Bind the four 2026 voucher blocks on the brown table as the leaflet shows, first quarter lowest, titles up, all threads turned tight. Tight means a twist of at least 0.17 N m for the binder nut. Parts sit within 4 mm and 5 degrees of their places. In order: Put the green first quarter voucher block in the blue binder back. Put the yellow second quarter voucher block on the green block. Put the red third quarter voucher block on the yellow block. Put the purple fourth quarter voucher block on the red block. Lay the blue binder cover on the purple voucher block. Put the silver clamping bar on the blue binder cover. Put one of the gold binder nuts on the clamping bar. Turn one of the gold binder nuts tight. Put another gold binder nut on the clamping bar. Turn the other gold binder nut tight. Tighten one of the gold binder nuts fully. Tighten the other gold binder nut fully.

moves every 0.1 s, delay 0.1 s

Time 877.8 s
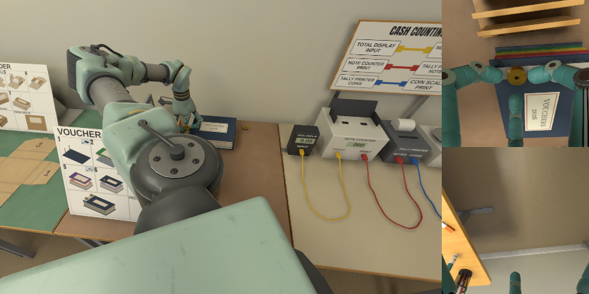C547 R608609081500600500571500571142t500399634i588551634m412550634e541534093 L462638409500600500467500594034t500525632i522488633m478488633e427550354 E572547

L499494500
hold
hold
L509490503500498500500t500504500i503498500m497498500
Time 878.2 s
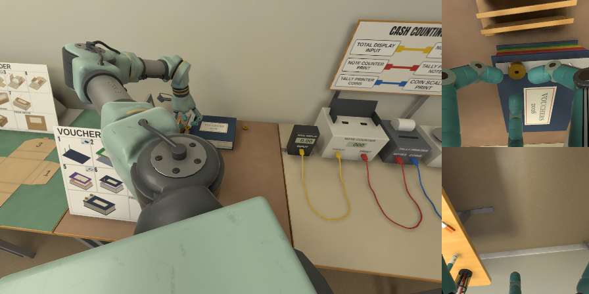C547 R608609081500600500571500571142t500399634i588551634m412550634e541534093 L462635409500600500467500595034t500525632i522488633m478488633e427549354 E572547

L521481506500496500500e509498507
L538471511500494500500t500503500e519496514
L552469514500492500500m499499500e528499520
L563473518500491500500
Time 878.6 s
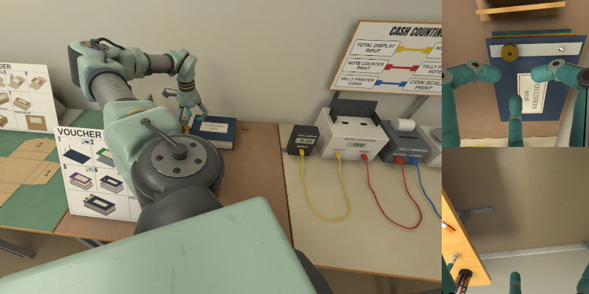C547 R608609081500600500571500571142t500399634i588551634m412550634e542534094 L469629411500600501463499593041t500529633i524486633m475486633e429548356 E572547

L571481520500489500500
L575494521500489500500
L576507521500489500500
L573521521500489500500
